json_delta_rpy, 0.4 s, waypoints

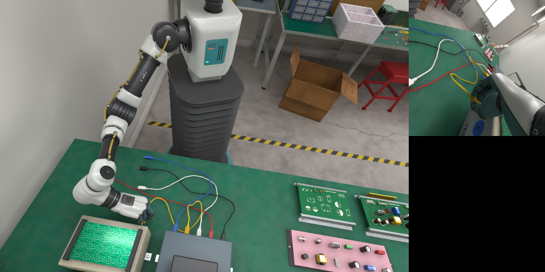R 506 -384 71, 25 11 -96, 25 95 18, 7, tips 15 36 123, 24 59 125, 5 58 124, -10 43 56, -22 42 51. Base. Camera 791 -306 870, -57 24 -78, 29 95 8

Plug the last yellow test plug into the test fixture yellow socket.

{"arm": {"position": {"x": 11.3, "y": -6.1, "z": 0.3}, "rotation": {"roll": -0.4, "pitch": -0.5, "yaw": 2.4}, "grip": 0.00, "thumb": {"thumb_x": 2.6, "thumb_y": 24.3, "thumb_z": -9.8}, "index": {"index_x": -2.4, "index_y": -11.3, "index_z": -4.1}, "middle": {"middle_x": 0.3, "middle_y": -13.2, "middle_z": -6.7}, "ring": {"ring_x": -0.1, "ring_y": 0.3, "ring_z": -0.2}, "little": {"little_x": 0.5, "little_y": -0.7, "little_z": 0.2}}, "base": {"forward": -0.1, "left": -0.1, "turn_left": 0.0}}
